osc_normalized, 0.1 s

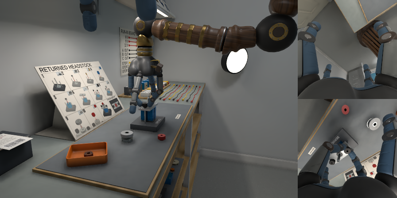R 540 -342 123, 0 0 -100, 99 -17 0, 17, tips 0 -18 178, 129 0 170, 1 18 178, -129 0 170. L 558 205 368, 0 0 -100, 0 -100 0, 195, tips 0 110 179, 110 0 179, 0 -110 179, -110 0 179. Base. Camera 412 435 322, 14 -96 -23, -99 -15 0

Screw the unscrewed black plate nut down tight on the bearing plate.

[-0.001, -0.005, 0.004, 0.001, 0.004, -0.292, 0.98, 0.000, 0.000, 0.000, -0.019, 0.000, 0.011, 0.000, 0.000, 0.000, 0.013, 0.000, 0.009, 0.000, 0.000, 0.000, 0.000, 0.000, 0.000, -1.00, 0.000, 0.000, 0.000, 0.000, 0.000, 0.000, 0.000, 0.000, 0.000, 0.000, 0.000, 0.000, 0.000, 0.000, 0.000]
